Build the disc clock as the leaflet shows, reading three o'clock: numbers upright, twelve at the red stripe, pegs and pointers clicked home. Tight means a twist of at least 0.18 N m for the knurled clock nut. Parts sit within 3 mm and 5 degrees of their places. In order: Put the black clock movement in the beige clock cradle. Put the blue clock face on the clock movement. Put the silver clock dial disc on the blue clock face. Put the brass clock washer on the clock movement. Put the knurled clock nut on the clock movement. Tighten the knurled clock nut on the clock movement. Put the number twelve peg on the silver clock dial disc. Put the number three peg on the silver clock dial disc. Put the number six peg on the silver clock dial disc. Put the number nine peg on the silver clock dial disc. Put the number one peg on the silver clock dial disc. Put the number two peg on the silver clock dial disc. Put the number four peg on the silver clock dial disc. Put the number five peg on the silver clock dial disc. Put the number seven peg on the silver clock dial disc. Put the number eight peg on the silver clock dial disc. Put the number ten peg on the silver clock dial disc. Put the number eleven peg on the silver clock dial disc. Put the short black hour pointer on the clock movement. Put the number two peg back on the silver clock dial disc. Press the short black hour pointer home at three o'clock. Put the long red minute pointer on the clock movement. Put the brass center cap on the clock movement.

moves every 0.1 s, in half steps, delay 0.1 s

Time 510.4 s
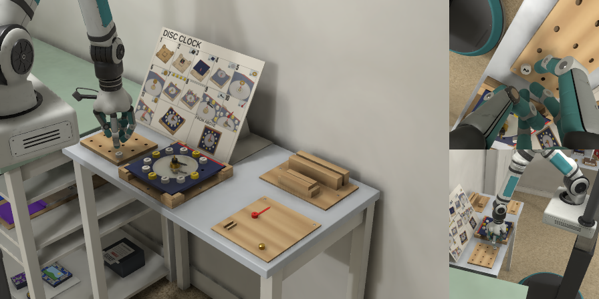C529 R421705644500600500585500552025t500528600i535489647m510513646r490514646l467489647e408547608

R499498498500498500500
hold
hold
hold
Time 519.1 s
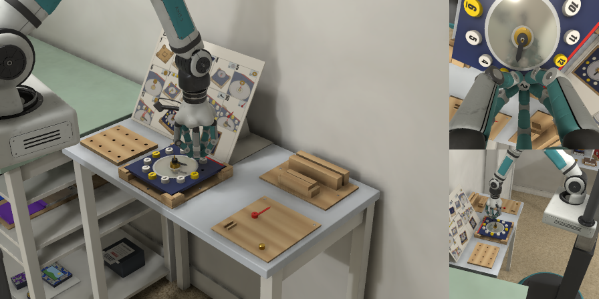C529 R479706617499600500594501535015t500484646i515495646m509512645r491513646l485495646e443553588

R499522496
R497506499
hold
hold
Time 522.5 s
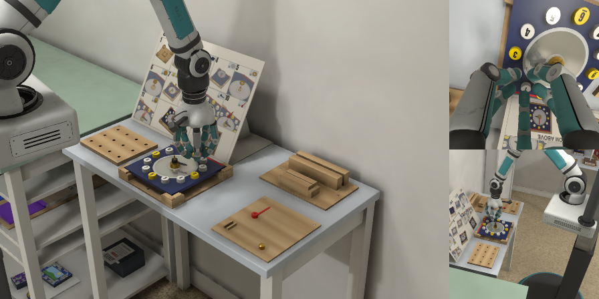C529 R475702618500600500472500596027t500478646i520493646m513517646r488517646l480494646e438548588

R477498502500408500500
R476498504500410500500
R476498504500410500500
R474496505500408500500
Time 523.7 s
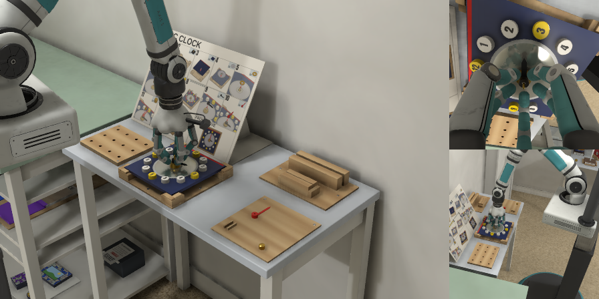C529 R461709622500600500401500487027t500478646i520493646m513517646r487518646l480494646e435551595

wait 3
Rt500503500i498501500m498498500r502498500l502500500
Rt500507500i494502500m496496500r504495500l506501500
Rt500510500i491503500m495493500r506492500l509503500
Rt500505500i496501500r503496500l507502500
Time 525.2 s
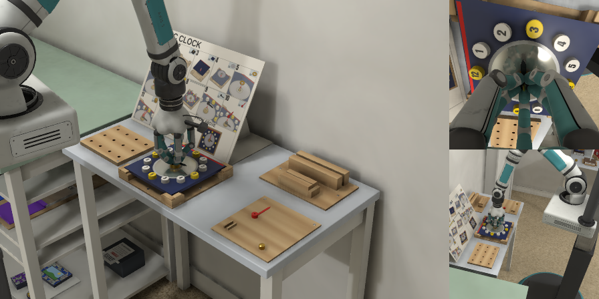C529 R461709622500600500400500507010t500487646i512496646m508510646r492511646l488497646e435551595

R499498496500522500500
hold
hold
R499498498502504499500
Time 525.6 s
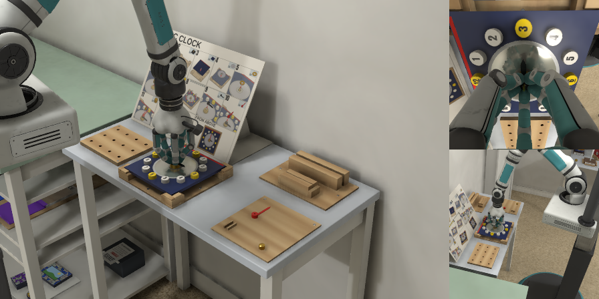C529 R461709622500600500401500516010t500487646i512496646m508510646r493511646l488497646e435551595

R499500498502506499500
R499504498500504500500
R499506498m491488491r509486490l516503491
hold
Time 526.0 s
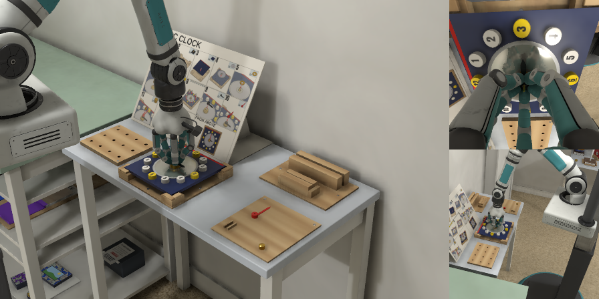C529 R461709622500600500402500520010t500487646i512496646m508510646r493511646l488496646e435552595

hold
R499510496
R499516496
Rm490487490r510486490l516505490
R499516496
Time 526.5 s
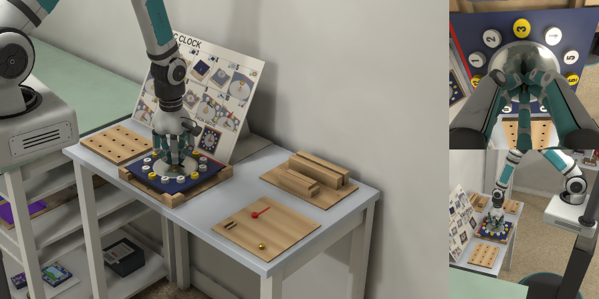C529 R461709622501600500402500520010t500487646i512496646m508510646r493511646l488496646e436552595

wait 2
R499522496
R499528496
hold
R499528496
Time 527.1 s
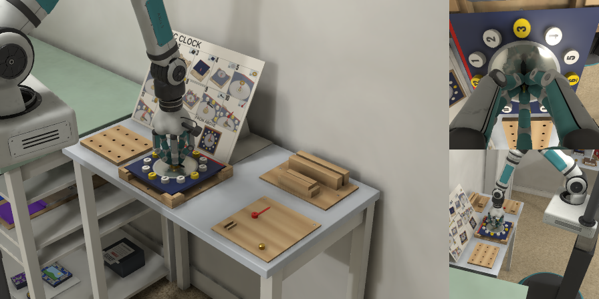C529 R461710622501600500402500520010t500487646i513496645m508510645r493511646l488496646e436552595

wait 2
R499520496t500506497i492503496m495493496r505493496l508502496
R499512496t500499500i499500500m500499500r500499500l501500500
R499504496i501500500m500501500r500501500l499500500
R499500496m501501500r499501500
R499498496t500499500i501500500l499500500
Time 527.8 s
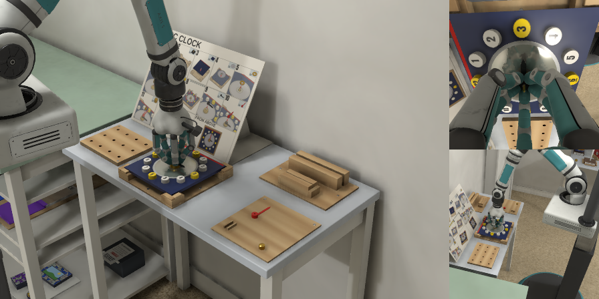C529 R461709622500600500402500520013t500486647i514495646m509511646r492512646l487496646e435552595

Ri501500500m501501500r499501500
R499498496t500496500i503499500m502503500r498502500l497499500
Rl497499499
R499496498i502499500m501501500r499501500
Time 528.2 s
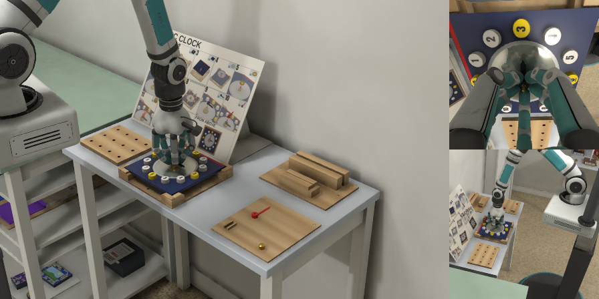C529 R461709621500600500402500519018t500483646i516494646m510514646r490514646l484495646e435551595

R499494498t500499500i500500499r501500500
R499490498i500500501r500500499l499499501
R501486497m500501500r499500500
R501484497t500499500i501500501m500501501
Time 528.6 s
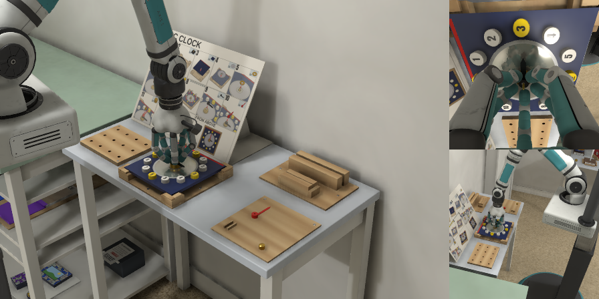C529 R461707622500600500402500519019t500482646i517494647m511514646r490514646l483494646e435550594

R499484498i501500500r499501501
R499488498
Rl499500500
hold
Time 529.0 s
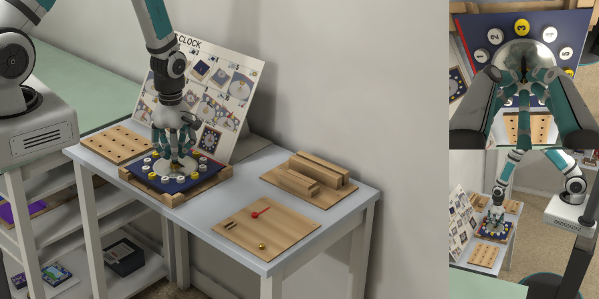C529 R461705622500600500402500519021t500481646i518494647m511515647r489515646l482494646e434548593

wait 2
Rt500501500i498501500m499498500r501499500l501500500
Rt500505500i495502500m497496500r503496500l504501500
R499500498m497495500
Rt500505500i495502500m497495500r503496500l504501500
Rt500505500i496501500m497496500r503496500l504501500
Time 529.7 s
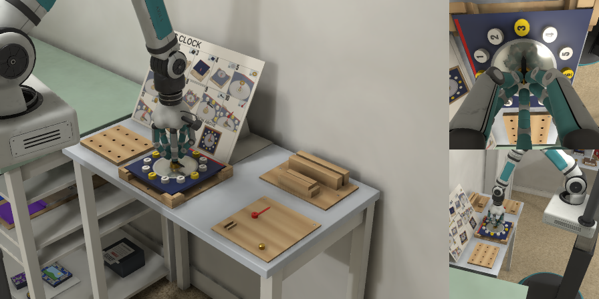C529 R461705622500600500402500519013t500485647i514496647m508511647r492512647l485495646e434549593

Ri497501500r502497500l504501500
Rt500503498i495502497m496495497r503496497l504501498
Rt500509495i485505492m491488491r508488492l513504493
Rt500501500i498500500m499499499r501499500l502501500
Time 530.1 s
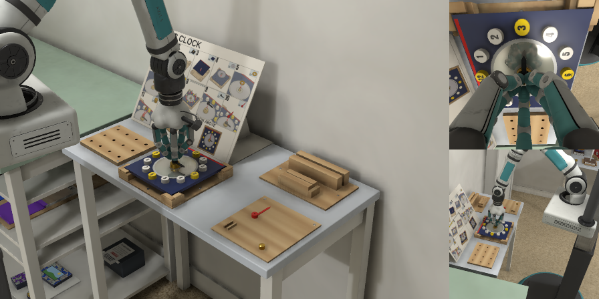C529 R461705622500600500402500519006t500489647i511496647m506509647r493509647l488496647e434549593

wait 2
R499500498
hold
R499502498
R499502496
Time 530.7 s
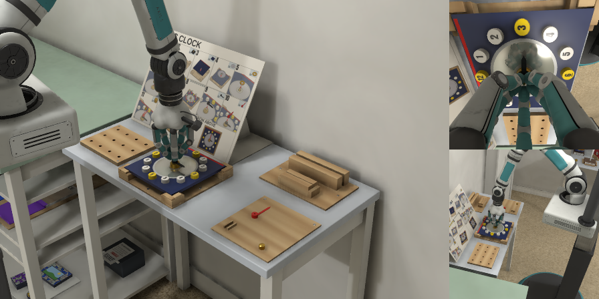C529 R461706622500600500402500519007t500488647i511496648m507509647r493509647l488496647e434549594

R499502496
R499504498
R501504497
R501504497
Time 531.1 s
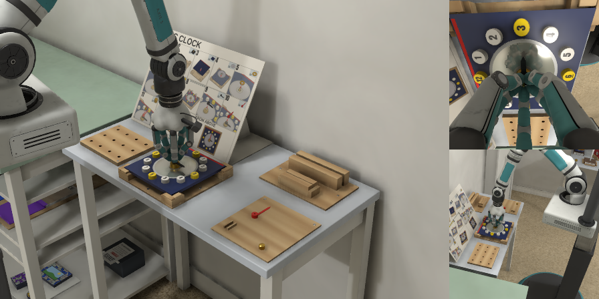C529 R461707622500600500402500519007t500488647i511496648m507509647r493509647l488496647e434550594

hold
R499500498
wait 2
R499504498
R499510498
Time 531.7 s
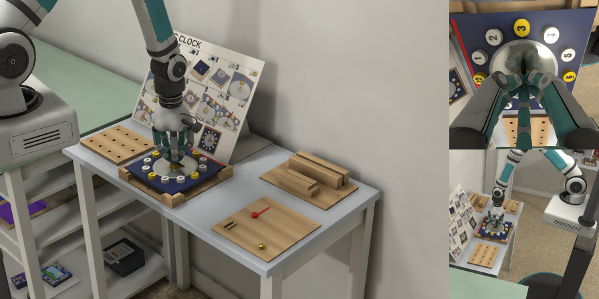C529 R461707622500600500402500519007t500489647i511496648m507509647r493509647l488496647e435550594

R499512498
R499514496l502501499
Ri498501498
Rr501498499l503501499
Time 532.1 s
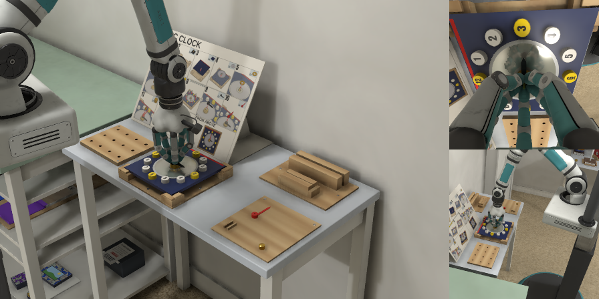C529 R461708622501600500402500519007t500489647i512496647m507510647r493510647l488496647e435551595

Rt500502499r502498499
Ri497501499m498498499
R499512496t500500499i499500498m499500498r501499498l501500498
R499504496t500495499i502499498m502503498r498502498l497499498
R499494496501504502500t500491499i507497498m504507498r495506498l493498498
R501480496501520502500t500487499i510497499m507509499r493509499l490497499
R506466492500540500500t500492500i508497501m505506501r495507500l492497501
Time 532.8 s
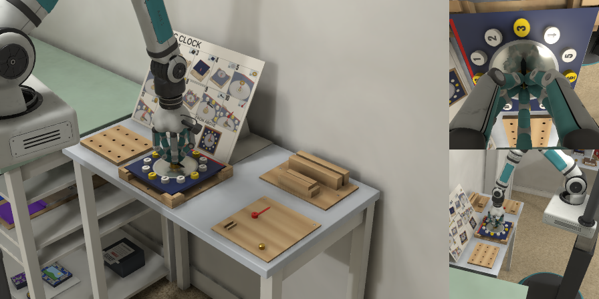C529 R461707622500600500403500523017t500483646i515495645m509513645r491513645l485495645e434549593

R518466479500566500500t500497501i504499502r497504502
R530476466500590500500
R537488459500602500500t500501501m500500501r500500501l500500501
R539496461500604500500
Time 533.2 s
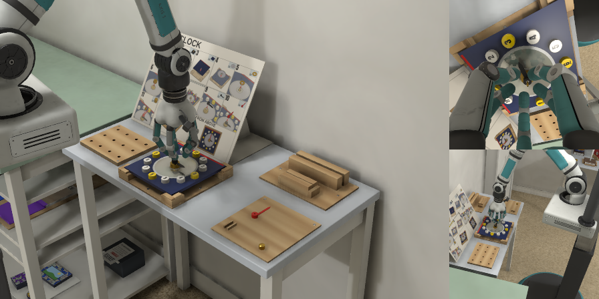C529 R466701617500600500429500570029t500477646i521493647m513518646r486519647l479493646e436546588

R538500463500606500500
R534500465500606500500
R530500466500606500500
R530500466500606500500
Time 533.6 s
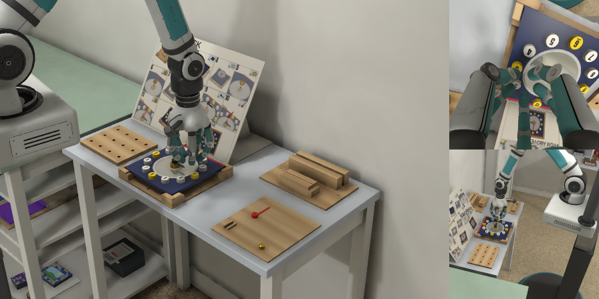C529 R474701609500600501501499600029t500478647i521493647m513518647r487518647l479493647e440546583

R531500468500606500500
R529500468500606500500
R529500468500606500500
R529500468500606500500
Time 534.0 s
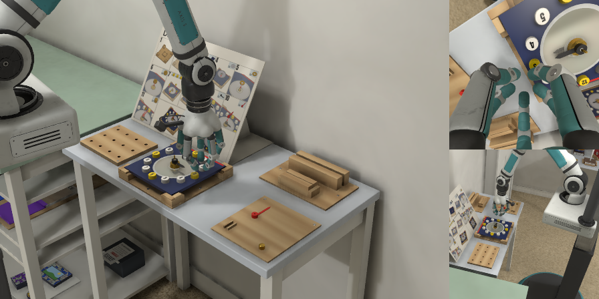C529 R481702603500600501572500569029t500478647i521493647m513518647r487518647l479493647e444547579

R529500468500606500500
R531500468500606500500
R531498468500606500500
R531498468500606500500
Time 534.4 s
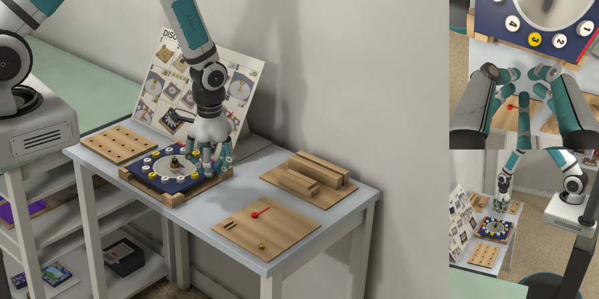C529 R488702596500600500600500496029t500478647i521493647m513518647r487518647l479493647e447548574

R530500466500606500500
R532500465500606500500
R534500465500606500500
R539500461500606500500
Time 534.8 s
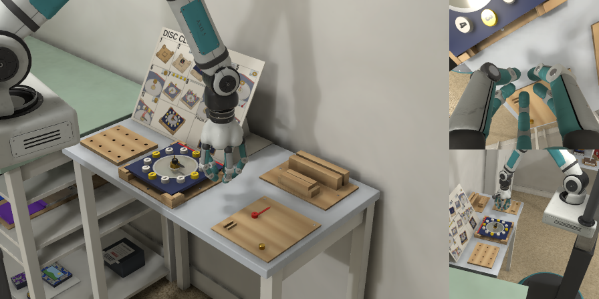C529 R495702589500600500566500425029t500478647i521493647m513518647r487518647l479493647e451550570

R542500456500606500500
R547504452500602500500
R555520445500574500500
R557536444500542500500
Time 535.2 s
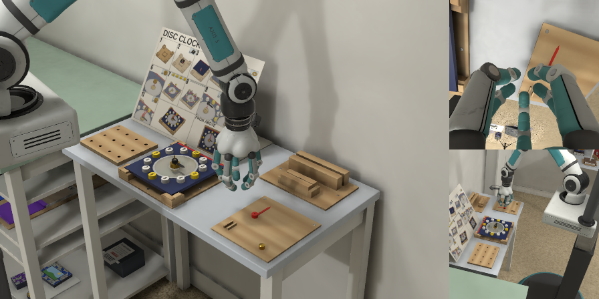C529 R505703579500600501497501400029t500478647i521493647m513518647r487518647l479493647e456554563

R537546461499518498500
R515546482
R501528496499500498500
hold
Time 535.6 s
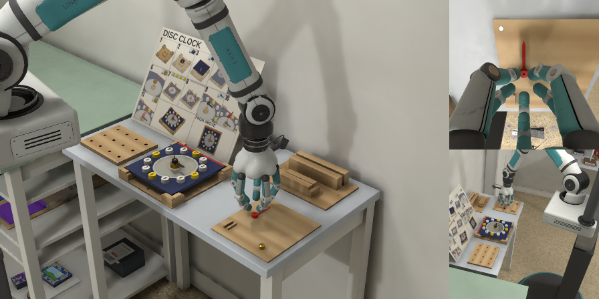C529 R512713572500600500484500401029t500478647i521493647m513518647r487518647l479493647e462562561

R498498501
hold
R497502499
R497514499
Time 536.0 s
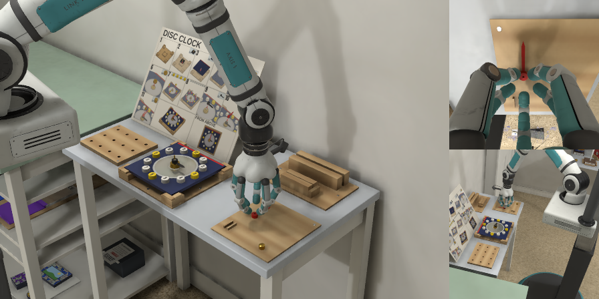C529 R512713573500600500484500401029t500478647i521493647m513518647r487518647l479493647e462562561

R498526501
R498526501
R498518501
R497508499500500500500
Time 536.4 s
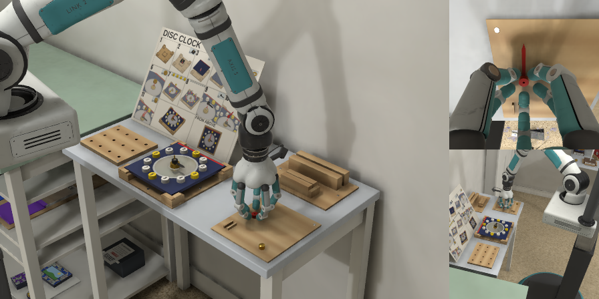C529 R512719573500600500484500401029t500478647i521493647m513518647r487518647l479493647e464566562

hold
hold
Rt500504500i497501500m498497500r502497500l503501500
Rt500507500i493502500m496494500r504495500l507502500
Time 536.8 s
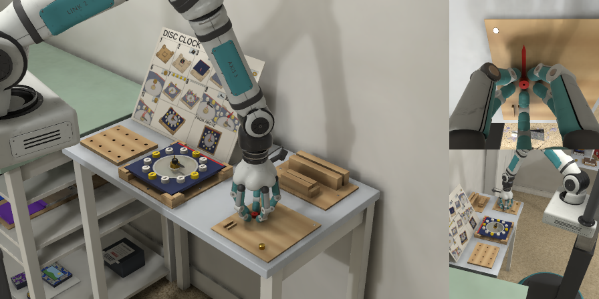C529 R512719573500600500484500401027t500479647i520494647m513517647r487518647l479493647e464567562

Rt500510500i490503500m494492500r506492500l510503500
Rt500505500i495501500m497496500r503496500l505502500
Rt500505500i495502500m497496500r503496500l505502500
Rt500503499i496501498m497496498r503497498l504501498
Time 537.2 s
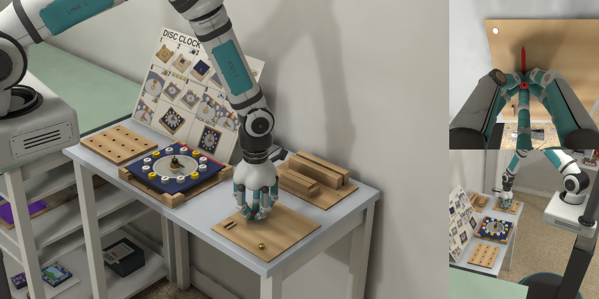C529 R512719573500600500484500401013t500487648i513496647m509512647r491512647l487496647e464566562

Rt500508496i489503494m493491494r507491494l510503494
Rt500512492i484505489m490486489r510486489l516505489
R497492499t500512492i483506489m489485489r511485489l517505489
R497474499i484506489m490486489
R496446501
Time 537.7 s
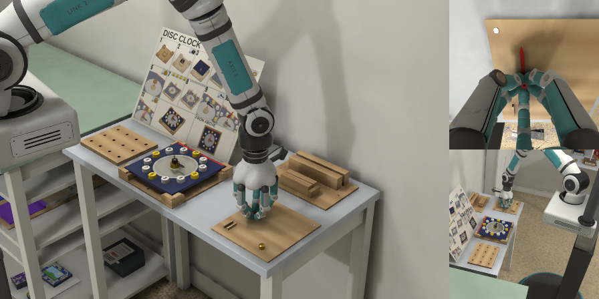C529 R512717573500600500484500401010t500488646i512496646m508511646r492511646l488496646e463565562

R491420505l516504490
R476418521
R453436542
R437460561
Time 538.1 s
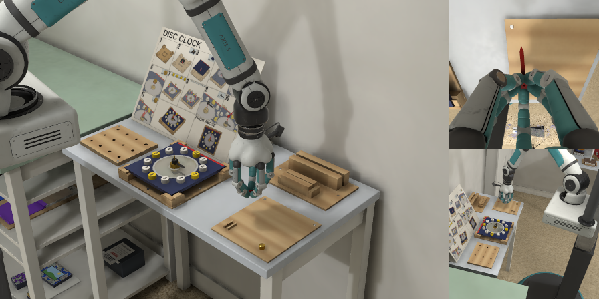C529 R506701578500600500484500401010t500488646i512496646m508511646r492511646l488496646e454552563

R428482568
R425496571
R425500571i485507490r510487490
R425498571
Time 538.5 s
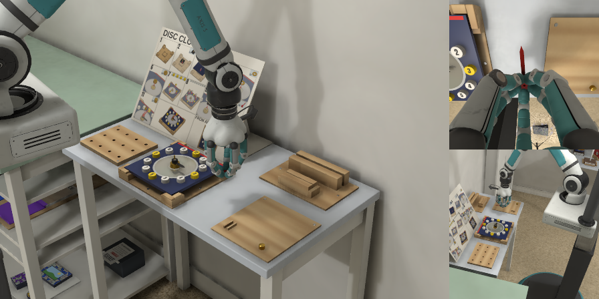C529 R491699593500600500484500401010t500488646i512496646m508511646r492511646l488496646e447547573

R425498569
R427498568
R427498570501502502500
R427500570
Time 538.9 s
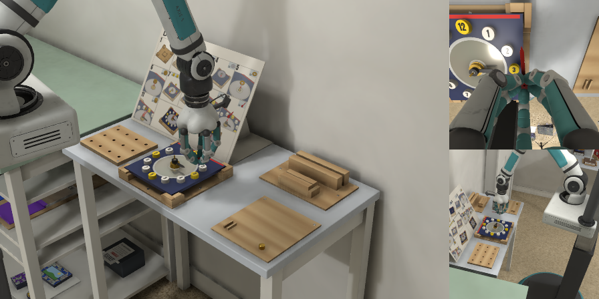C529 R474699609500600500483500401010t500488646i512496646m508511646r492511646l488496646e438545583

R427500568
R439506556
R463520532i485508490m489487490r511487490l516503491
R483522512
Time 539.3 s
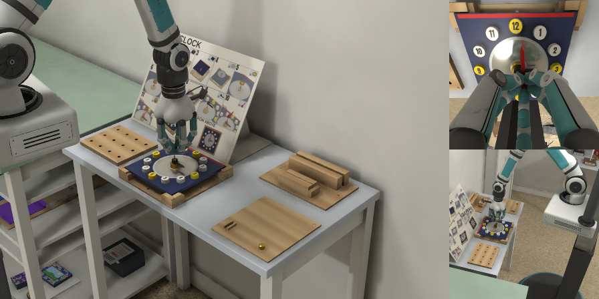C529 R462701621500600499483499401010t500488646i512496646m508511646r492511646l488496646e432546591

R495510504
hold
hold
hold
hold
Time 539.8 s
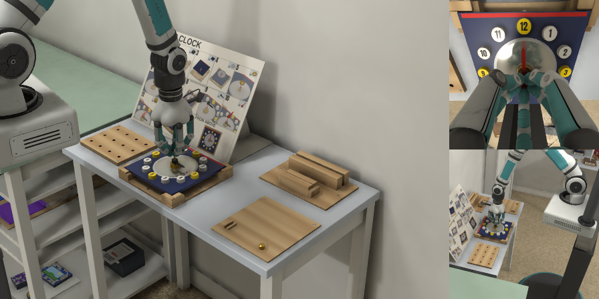C529 R461703622500600500483500401010t500488646i512496646m507511646r492511646l488496646e433547592

hold
R501500496
Rm490486490l516504490
R501498496
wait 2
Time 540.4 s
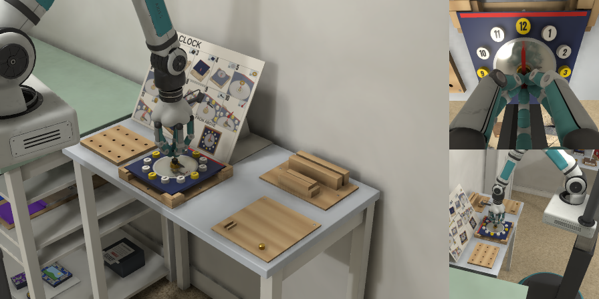C529 R461703621500600500483500401010t500488646i512496646m508511646r492511646l488496646e433547592

R499500498500502500500
R500504500500506500500
R499506498
R499508498
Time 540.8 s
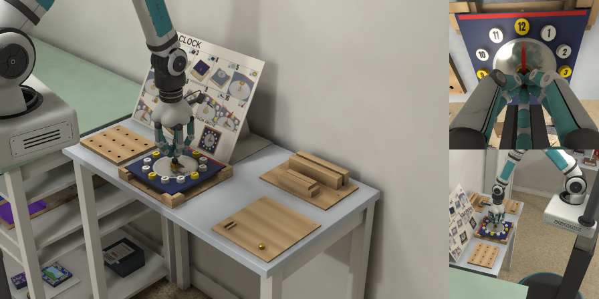C529 R461704622500600500480500402010t500488646i512496646m508511646r492511646l488496646e433548593

R499508498
R499506496
Rt500510494m490485489r512487489
R499500496
